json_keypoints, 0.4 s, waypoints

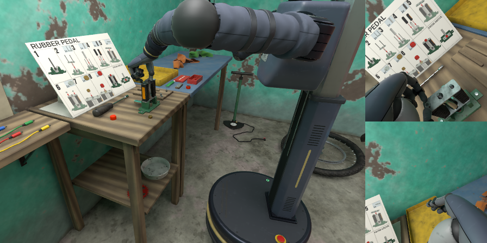R 511 -286 1089, 65 50 -57, 64 -76 7, 96, tips 15 -12 123, 21 106 124, 4 106 125, -13 107 122, -28 104 102. L 578 105 916, -1 0 -100, -96 29 1, 5, tips 18 -32 105, 18 -59 108, 7 -45 63, -10 -42 56, -22 -42 51. Base. Camera 271 870 1190, 16 -86 -48, -98 -20 3
{"right": {"points": [433.0, -345.6, 1157.9, 474.3, -241.8, 1085.3, 548.7, -330.4, 1093.5], "thumb": [14.9, -12.0, 123.1], "index": [21.1, 105.7, 124.2], "middle": [3.9, 106.3, 125.3], "ring": [-12.5, 106.7, 121.6], "little": [-28.2, 104.4, 102.2]}, "left": {"points": [579.1, 104.8, 1036.5, 566.2, 108.3, 916.5, 590.5, 100.9, 916.4], "thumb": [17.8, -31.7, 105.3], "index": [18.4, -59.5, 107.7], "middle": [6.8, -44.7, 63.1], "ring": [-9.6, -41.9, 56.2], "little": [-22.2, -42.3, 50.8]}, "base": [0.0, 0.0, 0.000]}

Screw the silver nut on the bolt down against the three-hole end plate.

{"right": {"points": [432.9, -345.9, 1157.8, 474.3, -242.0, 1085.3, 548.7, -330.6, 1093.5]}, "left": {"points": [576.8, 105.6, 1035.6, 564.7, 99.4, 915.7, 587.9, 111.2, 915.6], "thumb": [17.8, -32.7, 106.3], "index": [18.3, -61.4, 107.7], "middle": [5.8, -44.0, 72.8], "ring": [-9.6, -40.9, 62.2], "little": [-21.2, -39.9, 57.0]}, "base": [0.2, 0.0, 0.000]}
